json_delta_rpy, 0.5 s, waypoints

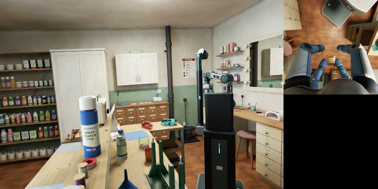R 408 126 288, 0 0 -100, 12 99 0, 50, tips 0 -38 158, 38 0 157, 0 31 159, -31 0 159. Base. Camera -1697 -13 564, 89 44 -10, 43 -90 -6

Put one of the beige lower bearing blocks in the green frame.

{"arm": {"position": {"x": -1.0, "y": 1.0, "z": 0.1}, "rotation": {"roll": 0.0, "pitch": -0.1, "yaw": 0.1}, "grip": 0.22, "thumb": {"thumb_x": 0.0, "thumb_y": 0.1, "thumb_z": 0.0}, "index": {"index_x": -0.2, "index_y": 0.0, "index_z": 0.0}, "middle": {"middle_x": 0.0, "middle_y": -7.5, "middle_z": -2.2}, "ring": {"ring_x": 7.5, "ring_y": 0.0, "ring_z": -2.2}}, "base": {"forward": -82.2, "left": -5.8, "turn_left": 8.2}}
